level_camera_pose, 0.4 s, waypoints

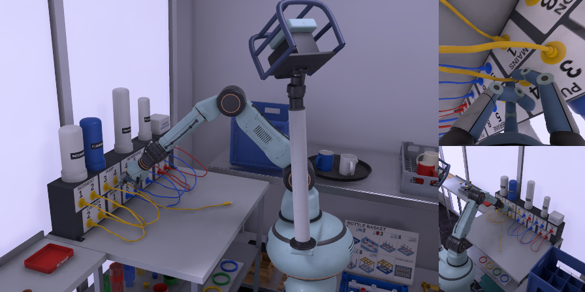R -379 754 1681, -62 70 35, -70 -70 16, 15, tips 0 28 101, 11 2 142, -8 1 142. Base. Camera 889, 1 33 94, 100 -2 0
R405689670438570535430430516015t500500500i500500500m500500500 B500500500

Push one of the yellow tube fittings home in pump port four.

R401687672438570535430430516004t500500499i484499491m514498491
